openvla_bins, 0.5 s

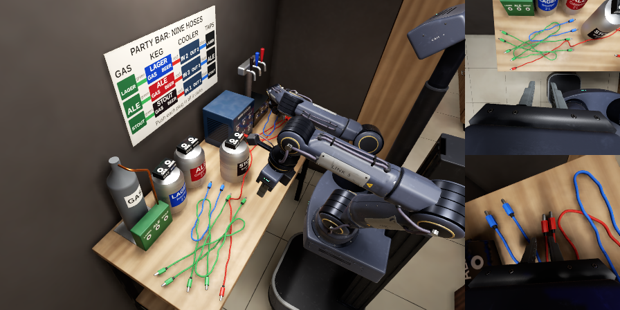R 290 -229 1641, 30 47 83, 69 50 -53, 24. L 92 93 776, -22 61 76, 58 -55 60, 31. Base. Camera 1759, 1 -73 -68

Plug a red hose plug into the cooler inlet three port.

126 134 135 128 129 129 55 128 128 128 128 128 128 71 128 128 128
